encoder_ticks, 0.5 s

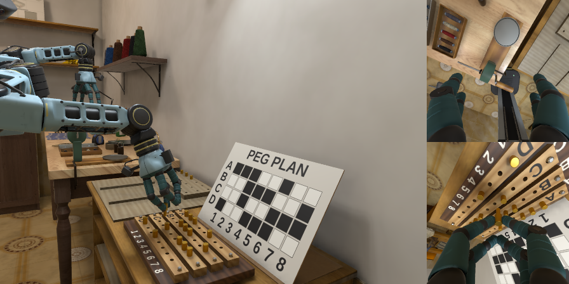R joints 103 139 -110 121 -126 71 151, 205 -637 119, 14 -41 -90, 95 31 1, 7, tips 18 -11 130, 19 13 130, -19 4 128, -19 -7 129. L joints 117 30 -97 88 -67 97 -33, 479 111 339, 0 0 -100, 0 -100 0, 112, tips 19 66 131, 19 -66 131, -19 -66 131, -19 66 131. Torso joints 663. Base. Camera -326 -1101 383, 83 54 -15, 55 -84 4
3217,3626,798,3424,609,2859,3765,7,18,-11,130,19,13,130,-19,4,128,-19,-7,129,3378,2395,940,3049,1285,3155,1678,112,19,66,131,19,-66,131,-19,-66,131,-19,66,131,663,0,0,2048

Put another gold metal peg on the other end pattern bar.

3207,3681,771,3368,591,2807,3768,0,18,-1,126,19,-5,122,-19,-7,123,-19,4,123,3378,2394,940,3048,1285,3155,1678,112,19,66,131,19,-66,131,-19,-66,131,-19,66,131,663,0,0,2048
